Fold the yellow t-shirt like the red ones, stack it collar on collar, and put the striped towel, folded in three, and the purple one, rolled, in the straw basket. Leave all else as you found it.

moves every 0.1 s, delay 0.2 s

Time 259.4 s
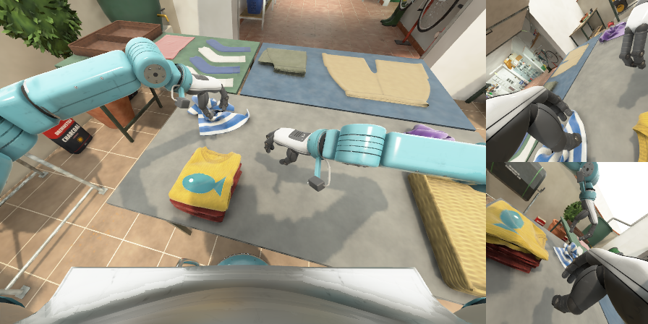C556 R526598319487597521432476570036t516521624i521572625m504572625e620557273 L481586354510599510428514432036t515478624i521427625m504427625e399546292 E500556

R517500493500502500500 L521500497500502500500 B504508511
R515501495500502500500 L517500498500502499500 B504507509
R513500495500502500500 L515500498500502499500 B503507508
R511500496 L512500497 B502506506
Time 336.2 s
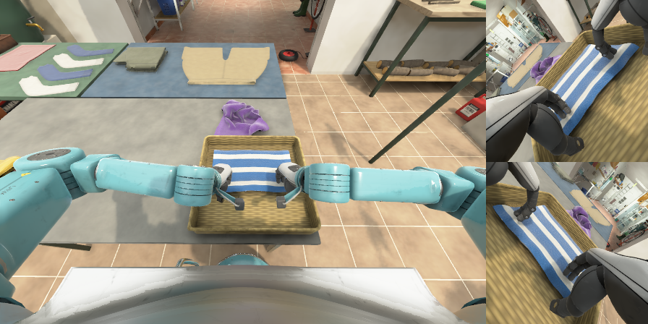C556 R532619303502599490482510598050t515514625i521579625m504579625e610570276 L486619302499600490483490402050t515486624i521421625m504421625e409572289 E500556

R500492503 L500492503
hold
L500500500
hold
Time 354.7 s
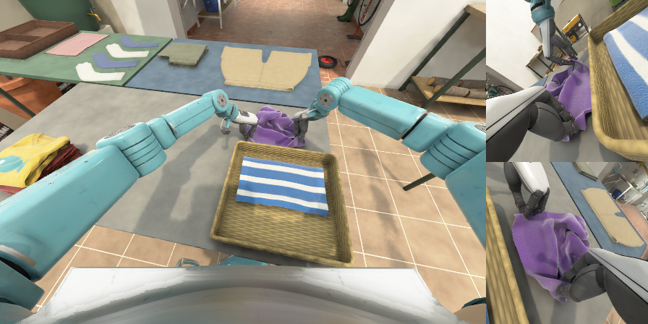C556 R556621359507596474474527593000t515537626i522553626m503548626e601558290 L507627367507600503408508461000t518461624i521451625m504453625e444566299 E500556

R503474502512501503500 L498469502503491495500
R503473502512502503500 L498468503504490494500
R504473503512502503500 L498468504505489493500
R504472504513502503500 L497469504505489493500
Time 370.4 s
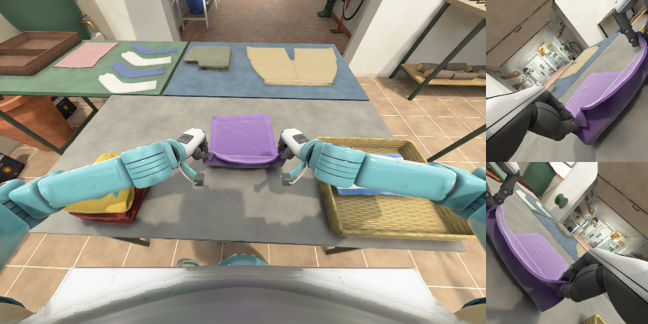C556 R531603325494596527478472594000t515538625i522554627m503548626e612570274 L469603326506596527479528406000t522459624i521449626m504454626e390576271 E500556

R501507495491499498500 L501509493491499502500
R501510493489499498500 L502512492489499502500
R501511493487499497500 L502512491487499503500
R501513493486500496500 L502513490486499503500
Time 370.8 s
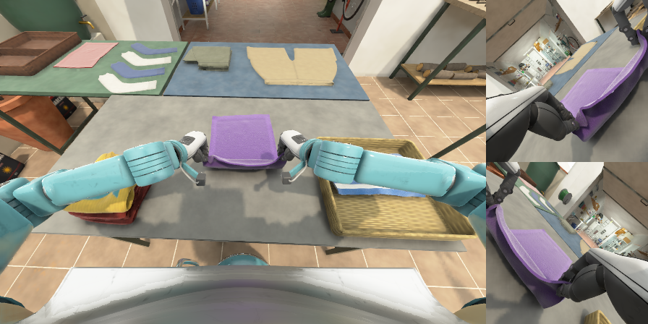C556 R532605324495598519478481595000t515538625i522554627m503548626e612568276 L469606323504598519479520404000t522459624i521449626m504454626e392576272 E500556

R500513494486500497500 L501513491486499503500
R500511496487500497500 L501513493486499503500
R501510498487500497500 L501512495487498503500t497467481
R500510501486500497500 L501511497487498502500
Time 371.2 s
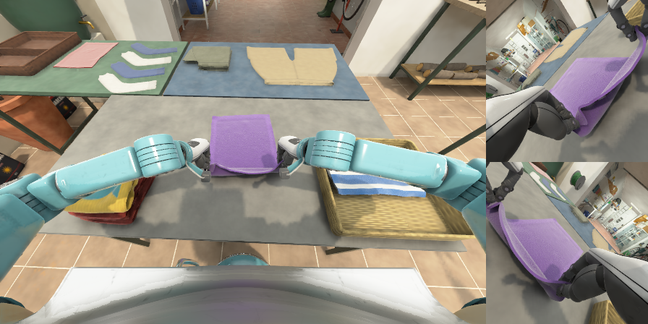C556 R532611320500600500477500597000t515538625i522554627m503548626e609568278 L470611319500600500480500402000t524458623i521449626m504457624e395577275 E500556

R500510502486500496500 L501510499486499502500m501504497
R500509503487500496500 L500510500486499503500
R500509503487500497500 L501509500486499503500
R500510503486501497500 L501509500486499502500
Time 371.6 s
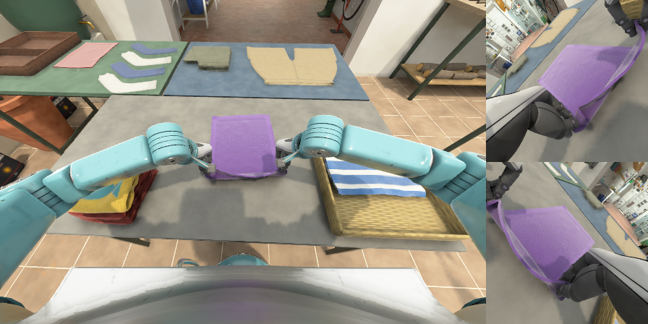C556 R532615319505598480477521595000t515538625i522554627m503548626e605568282 L470616316497598480483480404000t524456623i521448626m506466618e399578278 E500556

R500510504486501497500 L500510502487499502500t497469482
R500509506487501497500 L500510503487498502500
R500509508487501497500e484497512 L500509504486498502500
R500510509487500497500 L500508506486499502500
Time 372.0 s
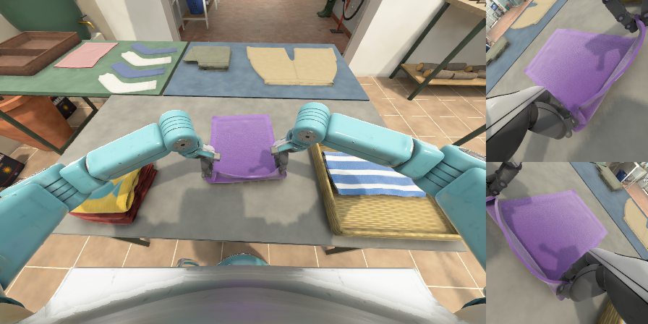C556 R532619320509591460479540589000t515538625i522554627m503548626e600568286 L470620316494592461485460409000t524455622i521447626m506465618e404578282 E500556

R500510510487500497500 L500508507487499502500
R499509508488501497500 L500507506489499502500
R499507507490501497500 L500507505490499502500
R500505505494500498500 L500505504493499501500
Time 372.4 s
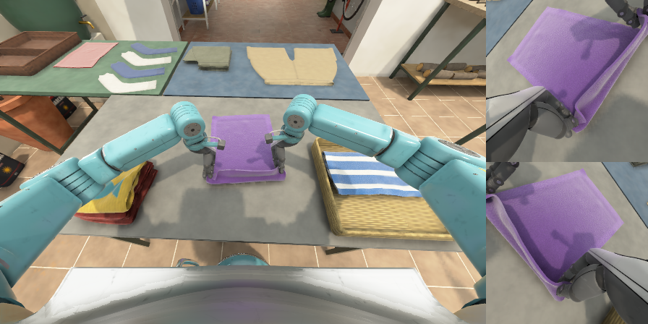C556 R532622323512582443482558580000t515538625i522554627m503548626e593568291 L470623317492582443489442419000t524454622i521446627m506465618e410578286 E500556

R500503503496500499500 L500503503496499501500
R500502501
hold
hold
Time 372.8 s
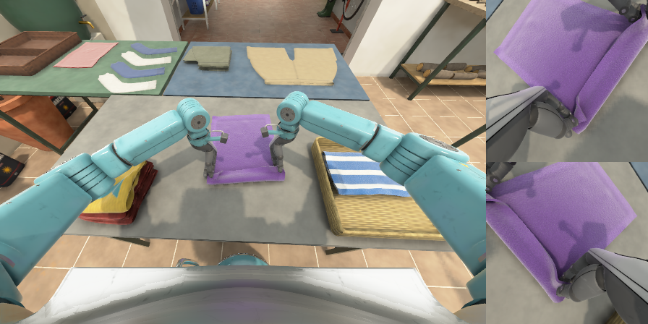C556 R532624325514574434485567573000t515538625i522554627m503548626e587568293 L471625319492575434491434426000t524454622i521445627m506465618e414578288 E500556

hold
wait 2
R500499501503500501500t505538480i497474487m502488492 L500499501502500499500t498476487i497528487m499497502
R500497501505500501500t502519491i499493496m501502497 L500497502504500499500t494494496i499512494m498485505
R500497501506500501500t501492499i499511499m501518499 L500496502506500499500t491516502i500490499m498470508e493496499
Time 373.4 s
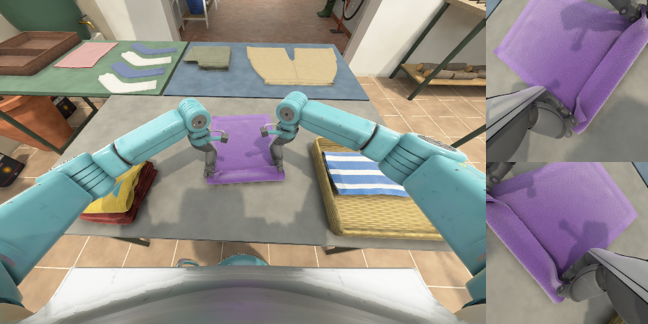C556 R532625325514574434485567573000t515538625i522554627m503548626e586568293 L471625319491575434491434426000t524454622i521445627m506465618e415578288 E500556

R500497501506500501500t500480500i499520499m501520500 L500497502507500499500t491527503i500482500m499469506
R500498501506500501500t500477500i499521499m501517499 L500497502506501499500t490529502i499479498m500474502
R500498501506500501500t500483500i500514499m500513500 L501497502506501499500t496519501i500485499m500482500
R500498501506500502500t500494500i500504500 L501497503506500499500t499506500i500495499m500492500
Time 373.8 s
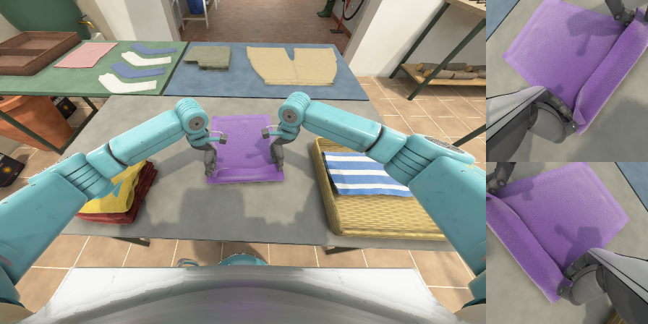C556 R532624326513580441484561578013t515534624i521562626m504562625e589568292 L470624320492580440490440421010t518465623i521438626m504441625e412577287 E500556

R500498501506500502500m500504500 L500498502506500499500
R500498501506500501500t500501500m500501500 L500498502506500499500i500502500
R499499501506500501500 L500498502506500499500
R499499500506500501500 L500498502506500499500
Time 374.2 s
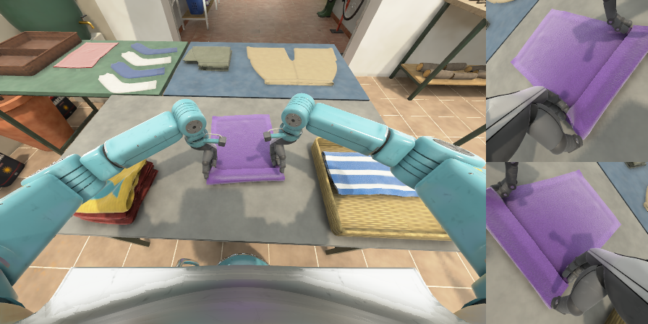C556 R532623326511585448482553583042t515518625i521575626m504575625e592568291 L471623321493585448489447416042t515482624i521425625m504425625e410577286 E500556

R500499500506500501500 L500498502506500499500
R500499501506500502500 L501499501507501500500
R500499501506500502500 L500499501506501500500
R500500501506500501500 L500499502506500499500
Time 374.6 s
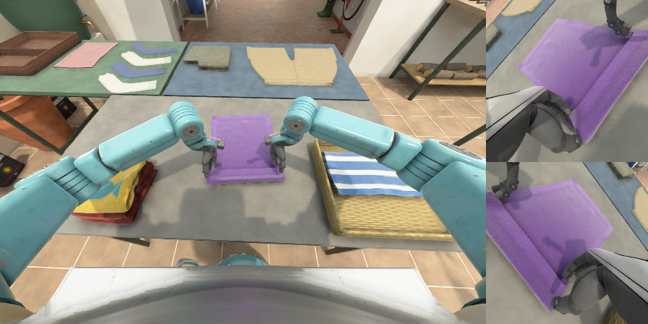C556 R532623327510589456482545587040t515519624i521574626m504575625e595568289 L471623322495589456488455411041t515481624i521426625m504425625e408577285 E500556

R500500502506500501500 L500500504506500499500
R499501503506500501500 L501500505506500499500
R500501504506500501500 L501500505506500499500
R500500502504500501500
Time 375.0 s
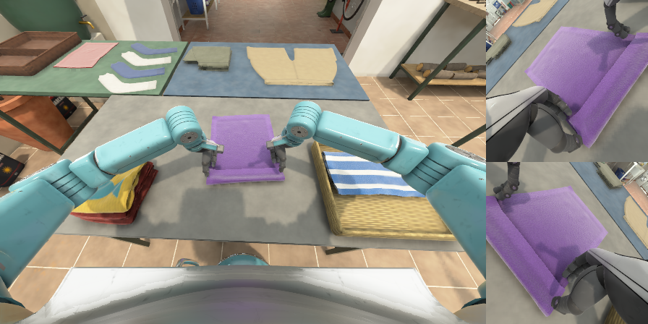C556 R532623328507593464481537591040t515519624i521574626m504575625e597569287 L471622324495593464487464408041t515481624i521426625m504425625e406578284 E500556

hold
R500500500
hold
hold
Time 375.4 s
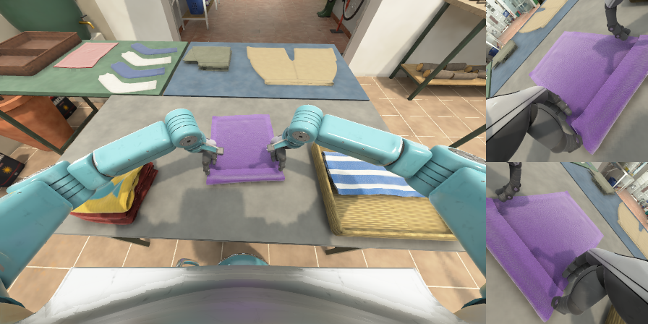C556 R531623329506595470480531593040t515519624i521574626m504575625e598569286 L471623325496595469487469406041t515481624i521426625m504425625e405578283 E500556

R499500499501500500500 L501500499502500500500
R499500497502501500500 L502500497503499500500
R498499493505501501500 L504500494505498500500
R496498490507502501500 L506499492506497500500
R494498487509503501500 L508498489508495499500
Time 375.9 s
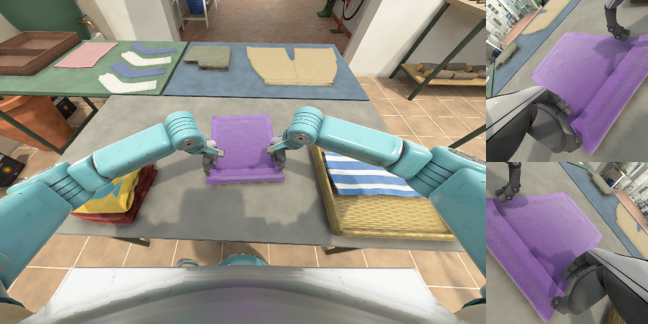C556 R531623328506596472481529594040t515519624i521574626m504575625e599570286 L472623324496596472488472405041t515481624i521426625m504425625e405578282 E500556

R494498486510503502500e505504494 L510498488510495499500
R493500486510503502500e505505493 L510501488511496499500
R493502487511502502500e502508493 L510502489512497499500
R492504489512501502500 L509505490512498499500
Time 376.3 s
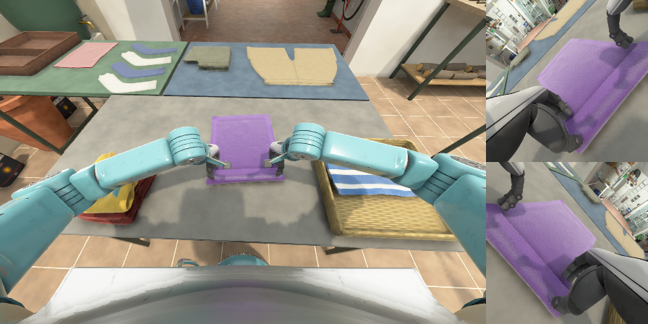C556 R529622323503599485485515598040t515519624i521574626m504575625e601571283 L475622320498599485494484401041t515481624i521426625m504425625e405581280 E500556

R493507490512501502500 L508507492512499499500
R494509492512500502500 L507509494512499500500
R495510494512500502500 L505510495512500500500
R498509496510500501500 L503509496511500499500e499506493
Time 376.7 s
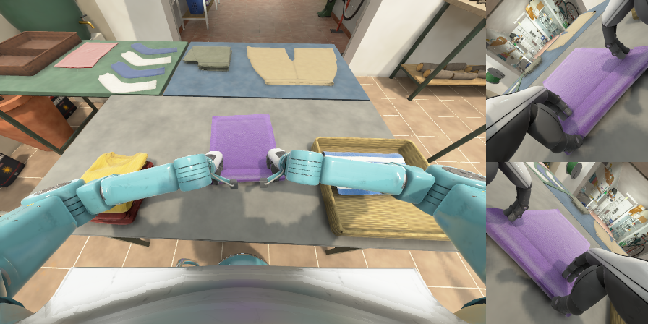C556 R525624320500600502486498599040t515519624i521574626m504575625e602576280 L479624317500600502496502400041t515481624i521426625m504425625e406586277 E500556

R499508497508500501500 L501508497509500499500e498504494
R499506498506500501500 L501506498506500500500
R500504499504500501500 L501504499503500500500
R500502500502500500500 L500502500502500500500
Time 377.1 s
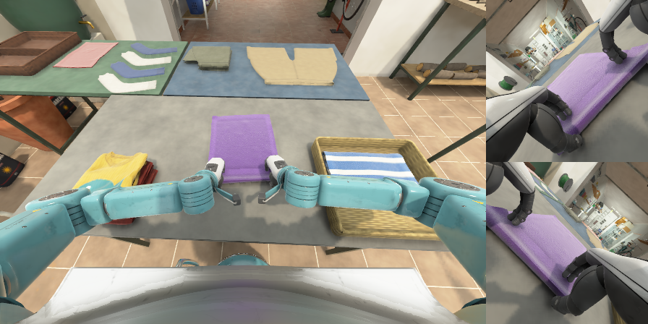C556 R524628318498599516486484598040t515519624i521574626m504575625e602580276 L480628316501599517497517402041t515481624i521426625m504425625e406589274 E500556

hold
R500500500
Lt500499500
hold
Rt500505500i500494500m500495500 Lt500495500i500505500m500505500
L500501500
R500501500501500500500i500494500m500495500 Lt500495500i500505500m500505500
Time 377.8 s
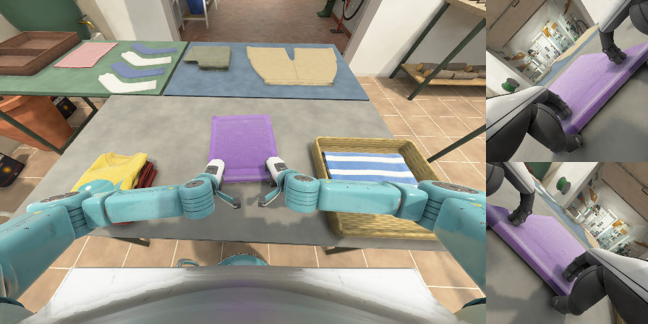C556 R524628318497598519487481597040t515519624i521574626m504575625e602581275 L480628316501598519497519402040t515481624i521426625m504425625e406589273 E500556

R500501500502500500500t500504500i500494500m500495500 L500500500502500500500t500496500i500505500m500506500
R500501500503500501500t500504500i500494500m500495500 L500500500503500500500t500496500i500505500
R500500500504500501500i500493500m500495500 L500501500504500500500t500496500i500505500m500506500
R500500500505500501500t500504500i500493499m500495500 L500501500505500500500t500495500i500505500m500506500
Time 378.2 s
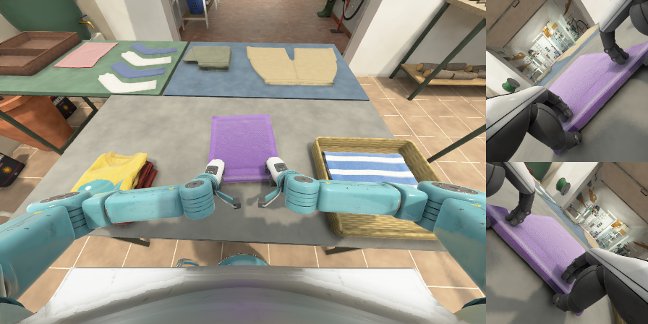C556 R524629318497598520487480597029t515524624i521568626m504569625e602582274 L480629316501598520497521402030t515476624i521431625m504431626e406589272 E500556

R500501499505500500500t500504500i500493499m500495500 L500500500505500500500t500495500i500505500m500506500
R500501499505500500500t500504500i500494500m500495500 L500501499506500500500t500495500i500505500m500506500
R500501500507500501500t500504500i500495500m500495500 L500501499507500499500t500495500i500505500m500506500
R500501499508500501500t500505500i500495500m500495500 L500501499508500499500t500495500i500505500m500506500
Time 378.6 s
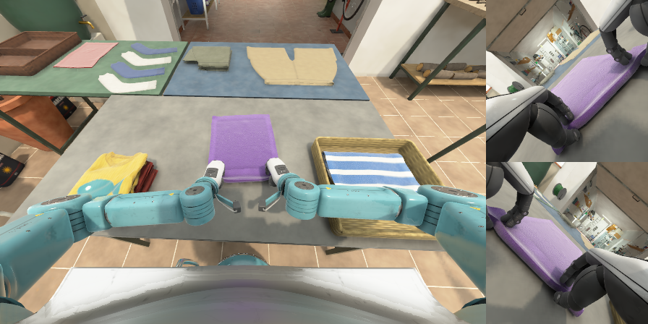C556 R524628319496596526487473595018t515528624i521560625m504563625e603583273 L480628316501596527497527404018t515471625i521437625m504438626e406590271 E500556

R500501498509500501500t500505500i500494500m500495500e502503494 L500501499509500500500t500495500i500506500m500506499
R500501498509500501500t500505500i500495500m500495500 L500501498508500500500t500495500i500506500m500507499
R500502498506500501500t500505500i500494499m500495500 L500501497505500500500t500494500i500506500m500506500
R500502498t500506500i500493498m500495500 L500501498503500500500t500494500i500507499m500506500
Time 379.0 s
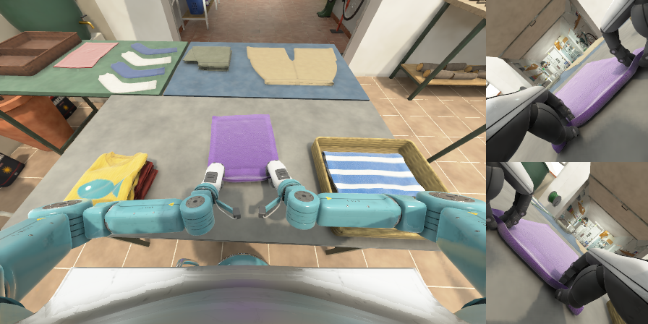C556 R524628318495593537487463592008t516533625i521554626m504557625e603585270 L480629316501593538497538407007t516466625i521443626m504444626e406592269 E500556

Rt500506500i500494498m500494500 Lt500498499i500508498m500507499
Rt500501499i500496499m500494499 Lt500488496i499510497m501506497
Rt500505499i499495499m500497499 Lt502473489i497519492m501511494
Rt501520494i498486495m500493496 Lt504460481i496527487m502514491
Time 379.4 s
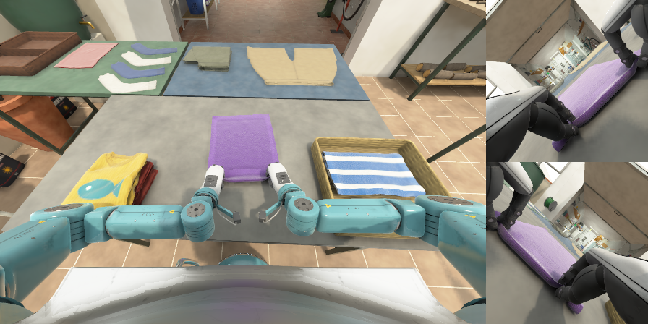C556 R524629318494591542488458590002t515535625i522552626m504553627e603586269 L480629316501590543497543410003t515465626i522446627m504448627e405593268 E500556

Rt503533486i497477489m501489493 Lt505457478i495528485m501516491
R501502500t505542478i496470484m501485491 Li492524487m502515491
Lt506459478i495526486
Li496527485
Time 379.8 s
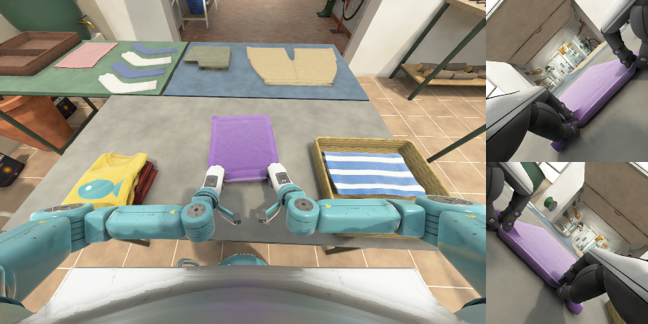C556 R524629318494591542488458590000t515537625i521552626m504552626e603586269 L481629316502590543497543410000t514463625i523449626m502450626e406593268 E500556

Ri496471484 Lm501516491
Li496528485
L499502500499500500500
R501499501498500500500 L499501501498500500500
R501498502497500499500 L499499501496500500500
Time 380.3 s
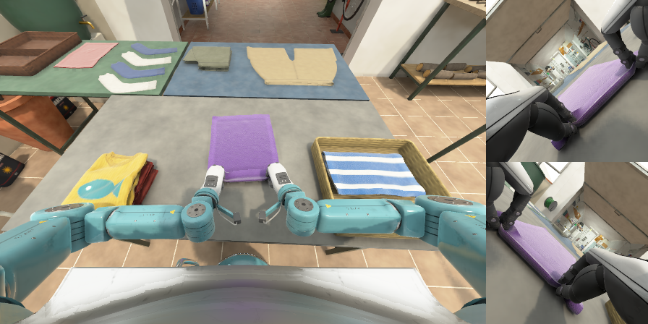C556 R524629318494591542488458590000t515537625i522552626m504551626e603586269 L481629316502590543497543410000t514462625i522449626m504449626e406593268 E500556

R501495503494500499500 L499496503493500501500
R500492505491500498500i496470484 L499493505491500501500
R500491507488500498500 L499491506488500501500e501491514
R500490508487500498500 L498490508486499500500e501489516
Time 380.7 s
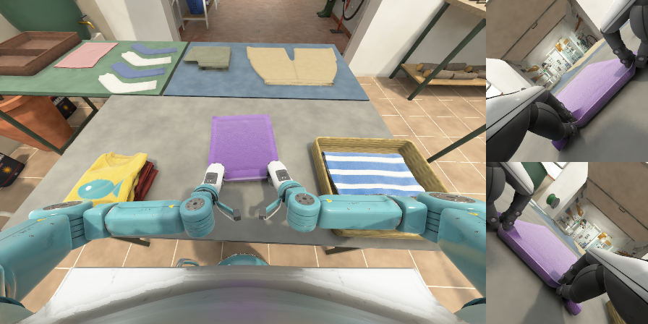C556 R524627319495594534487466593000t515537625i522552626m504551626e603584271 L481627316501594535496535406000t514462625i522449626m505450626e406591270 E500556

R500490510486500498500t505541478 L499490510486499501500
R500491511486500498500m501486492 L499491511486500501500
R500493511486500498500 L499493511486500501500
R500493512485500498500m501486492e494485517 L498494512485500500500
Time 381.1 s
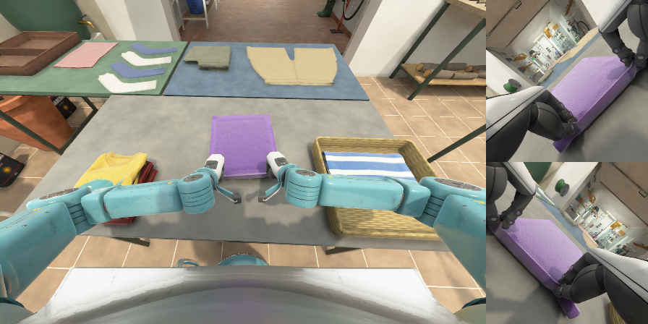C556 R524624321497598518486482597000t515537625i522551626m504551626e602580276 L481624319500598518497518402000t514462625i522449626m505450626e407588274 E500556

R500494513485500498500e492484517 L499494512485500500500
R500495513486500498500 L499495513485500501500
R500497512486500498500 L499497513486500501500
R500499512485500498500 L499498513486501500500
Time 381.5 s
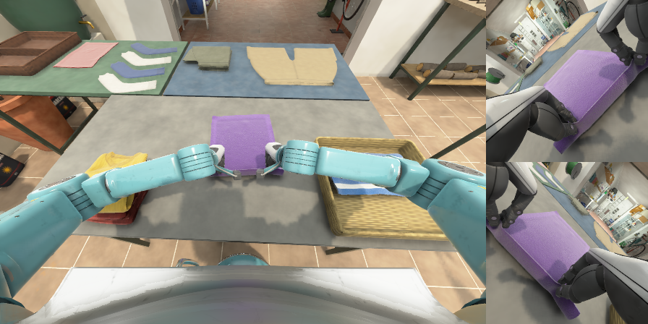C556 R524622325500600497486503599000t516537625i522551626m504550625e599575282 L480622323500600497497497400000t514462625i522449626m505450626e409584280 E500556

R500499513485500498500 L498499513486500500500
R500500513486500497500 L498500513485500501500
R500501513486500498500 L499501513485500501500
R500502513486500498500 L499501512486500500500
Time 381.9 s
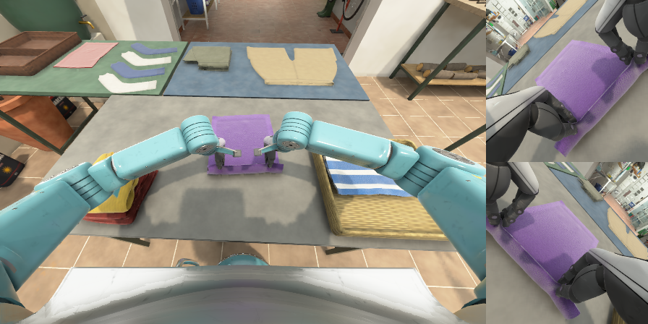C556 R524621329503597476487524596000t516537625i522551626m504550625e594571288 L480621327499597477497477403000t514462625i522449626m505450626e413581284 E500556

R501503513486500498500 L498502512486500500500
R500504512486499498500 L498504512486500501500
R500506511486499498500 L499506511486501501500
R501506510486500498500 L499506510486501500500
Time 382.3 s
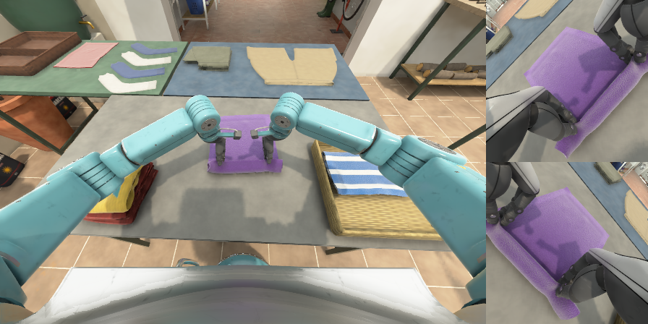C556 R523622334506590457488543589000t516537625i522551626m504549625e587569293 L480622332499590457497457410000t514462625i522449626m505450626e418578289 E500556

R501505509488500498500 L498505509487500500500t506459478
R500504507490500498500 L498504508489500500500
R501504505492500499500 L499503506493500500500
R501502504495500500500 L499502503496500500500
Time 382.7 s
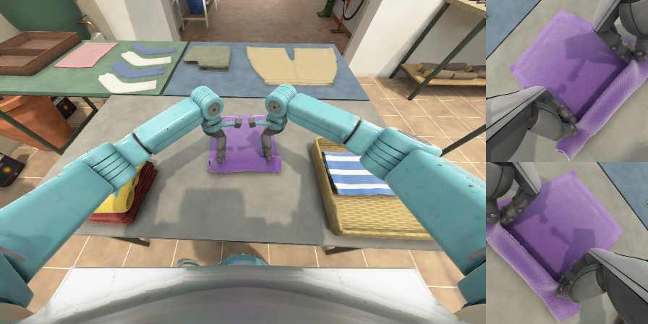C556 R523624337508580441489559580000t516537625i522551626m504549625e577567296 L480624335498580440497440420000t514462625i522449626m505450626e426576293 E500556

L499501501498500501500
hold
hold
hold
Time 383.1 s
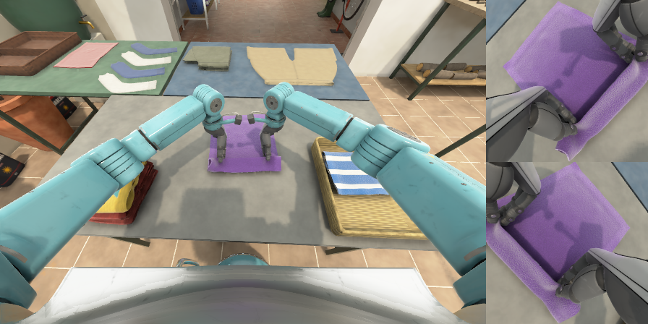C556 R523625338508577436489564576000t516537625i522551626m504549625e573567298 L480625336498577436498436423000t514462625i522449626m505450626e430574295 E500556

R501500502504499500500t504538481i496475487m501490494 L498499503504500500500t505463481i496524487m501513492
R501500504508499500500t502520491i499494496m500501497 L498499504508500499500t503481491i498507496m500501496
R501500505509500501500t500498498i499510500m499514500 L499500504509501499500t501503498i499490499m500488499
R501500505509500501500t499489499i499516500m497514500 L499500504509501500500t501512500i499483501m501487499e489500498
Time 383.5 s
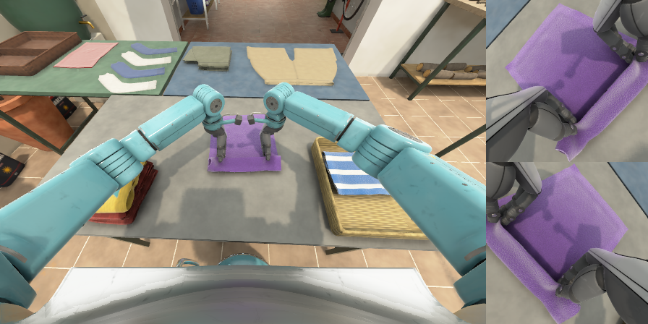C556 R523625339509579439489561578000t516537625i522551626m507549625e573567298 L480625337498579439498439421000t514462625i522449626m503450626e430574294 E500556

R501500504509500501500t499486500i499516499m498516501 L499500504509500500500t501515500i500484499m501484500
R500500504510500502500m499509500 L499500505510500499500m501490500
R499500504510500502500t500496500i500504499m499504500e512500497 L500500504510500499500t500504500i500497499m501495500
R500500504509500502500i500499500 L500500504509500500500i500501500
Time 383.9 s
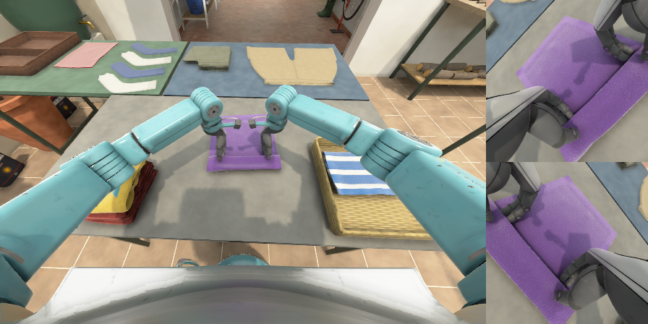C556 R523625341507587450488550586024t515528624i521567625m504566625e578568296 L479625339498587450497450413024t515472624i521433626m504434625e425575293 E500556

R500499504509500501500t500501500m500499500 L500500504509500500500m500501500
R500500503509500501500 L500499503510500500500
R499499502509500501500 L499499502510500499500i500501500
R500499502509500501500 L500499501508500499500
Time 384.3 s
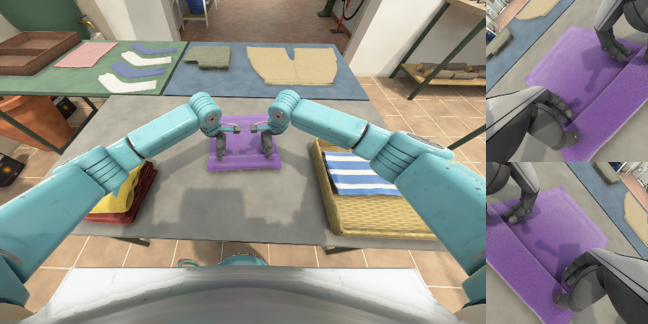C556 R523625343505593463487537592027t515526624i521568625m504568625e582568295 L479626341498593463497463407027t515474624i521432625m505432625e422576291 E500556

R500499501506500501500 L500499501505500500500
hold
hold
hold
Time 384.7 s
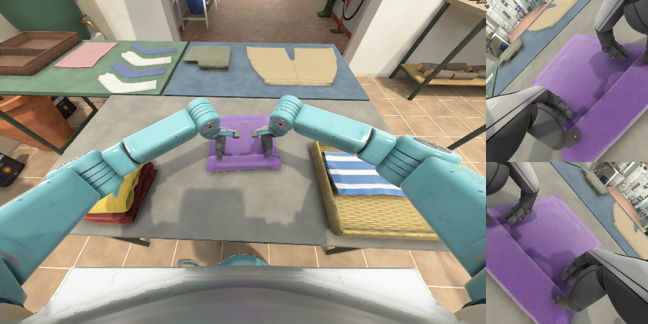C556 R523625344504596473487528595026t515526624i521567625m504568625e586569293 L479625342499596473497473404027t515474624i521433625m505432625e419578290 E500556

R500497497t500494500i500507500m500506500 L500498497t500506500i500493500m500494500
R500495494501500500500t500488500i500512500m500512500 L501495494501500500500t500512500i500488500m500488500
R500494494t500483500i500517500m500517500 L500494493t500517500i500483500m500483500
R500496494501500501500i500513500 L500495494502500500500i500487500
R501497493503500501500m500508500 L500497494503500500500
